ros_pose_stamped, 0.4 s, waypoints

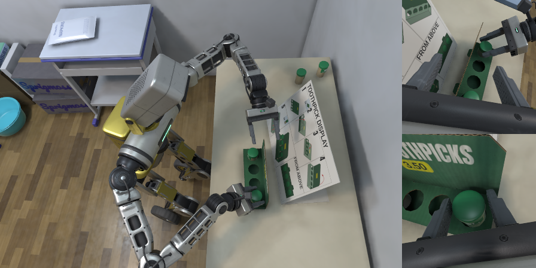R 494 -49 77, 56 56 -61, 71 -71 0, 53. L 461 126 229, 43 -70 -58, -85 -52 0, 79. Base. Camera 516 -357 1172, -27 39 -88, 91 39 -11
right_pose: {position: {x: 0.4938, y: -0.0489, z: 0.0770}, orientation: {x: -0.829, y: -0.344, z: -0.407, w: 0.167}}
right_gripper: {position: 0.0531}
left_pose: {position: {x: 0.4606, y: 0.1260, z: 0.2286}, orientation: {x: 0.774, y: -0.434, z: 0.402, w: 0.225}}
left_gripper: {position: 0.0789}
base: {forward: 0.0000, left: 0.0000, turn_left: 0.000}

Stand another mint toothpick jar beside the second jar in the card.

right_pose: {position: {x: 0.4886, y: -0.0533, z: 0.0879}, orientation: {x: -0.830, y: -0.344, z: -0.406, w: 0.167}}
right_gripper: {position: 0.0588}
left_pose: {position: {x: 0.4475, y: 0.2280, z: 0.2223}, orientation: {x: 0.837, y: -0.293, z: 0.437, w: 0.151}}
